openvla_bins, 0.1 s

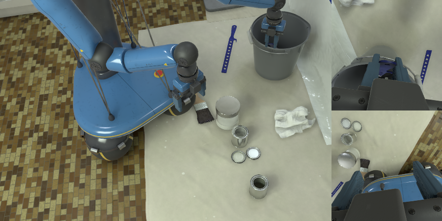R 86 -39 1343, 11 60 80, -79 54 -29, 94. L 482 -303 1745, 11 67 74, -91 -23 34, 27. Camera 1576, -11 -60 -80

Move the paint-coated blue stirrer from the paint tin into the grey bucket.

128 128 128 128 128 128 255 129 129 134 128 128 128 1
